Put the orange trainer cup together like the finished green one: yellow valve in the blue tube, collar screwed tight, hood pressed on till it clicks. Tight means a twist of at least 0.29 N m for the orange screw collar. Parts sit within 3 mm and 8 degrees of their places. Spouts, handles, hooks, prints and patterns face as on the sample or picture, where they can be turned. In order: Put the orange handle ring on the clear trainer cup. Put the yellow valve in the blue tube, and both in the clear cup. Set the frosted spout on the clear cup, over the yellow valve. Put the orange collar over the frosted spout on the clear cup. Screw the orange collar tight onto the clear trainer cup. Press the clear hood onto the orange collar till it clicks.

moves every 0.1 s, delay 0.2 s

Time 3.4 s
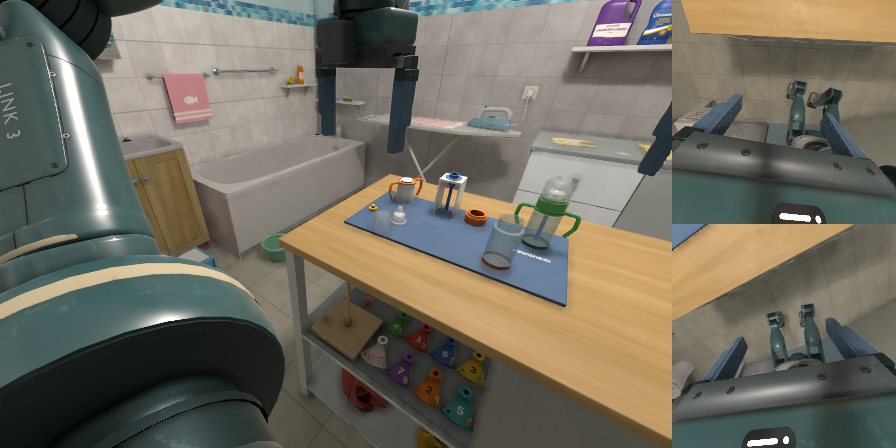C531 R574521291500600500565500424110e573481218 L507523339500600500566500425110e438490321 E549531

B519530445
B518528447
B516524454
B512519465
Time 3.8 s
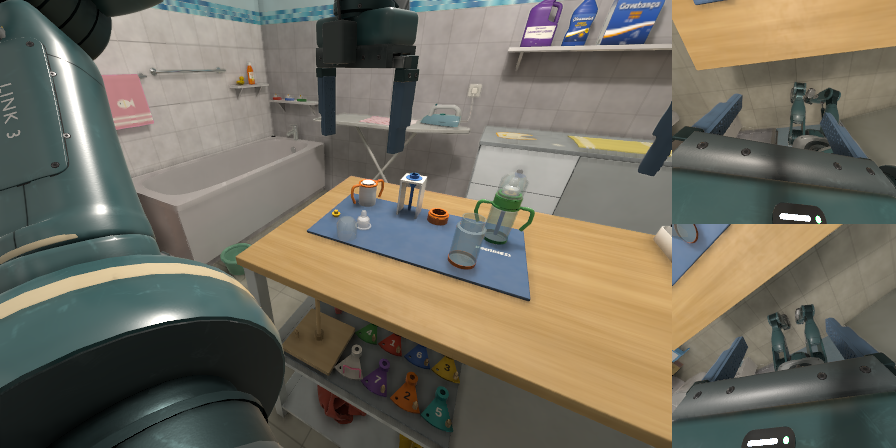C531 R574521291500600500565500424110e573481217 L507523339500600500566500425110e438490321 E549531

B507512478
B503505491
hold
B500500499
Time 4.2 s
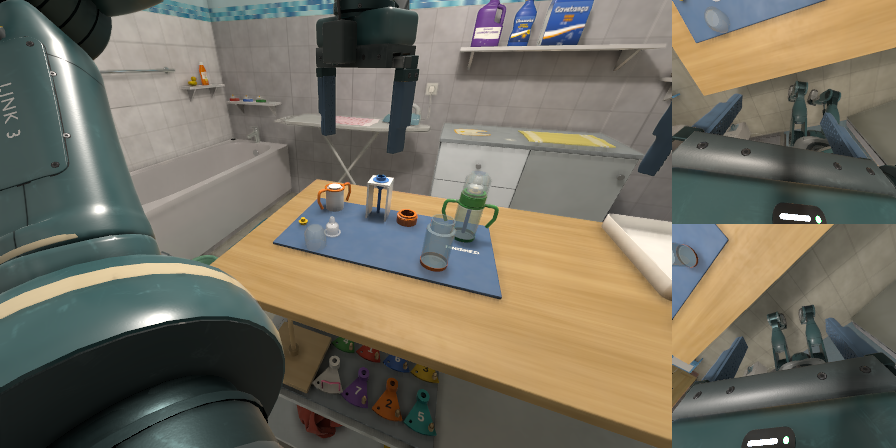C531 R574522291500600500565500424110e573481217 L507523339500600500566500425110e438490320 E549531

B501502496
B502503494
B502504493
B503505492
